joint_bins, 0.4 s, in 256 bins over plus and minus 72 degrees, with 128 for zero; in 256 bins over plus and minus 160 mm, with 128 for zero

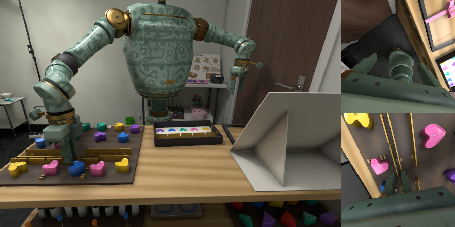R joints 30 51 -23 72 88 -106 -31, 446 -500 37, 0 1 -100, -90 44 0, 16. L joints 58 66 -68 126 108 -109 113, 353 285 149, 0 -1 -100, 35 -94 1, 110. Torso joints 418. Base. Camera 985 -452 366, -82 45 -37, 47 88 2

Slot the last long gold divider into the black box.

128 127 128 126 126 130 126 38 128 128 128 128 128 128 128 255 128 128 128 128
